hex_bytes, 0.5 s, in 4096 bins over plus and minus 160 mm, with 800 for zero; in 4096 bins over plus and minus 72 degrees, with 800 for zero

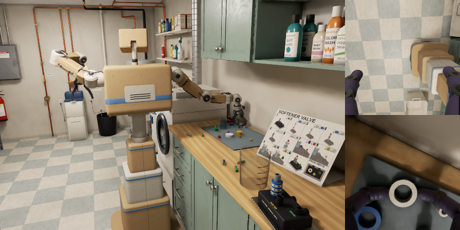R 531 634 2003, 19 97 15, 64 0 -77, 41, tips 0 -29 130, 0 29 130. L -700 366 1946, 0 100 0, 96 0 29, 126, tips 0 75 146, 0 -74 147. Base. Camera 642, -1 26 97, 100 2 0

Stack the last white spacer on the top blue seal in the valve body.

800800800800800800D4F80083C7DD8007917CE800800800800800800000800800800800800800800800800
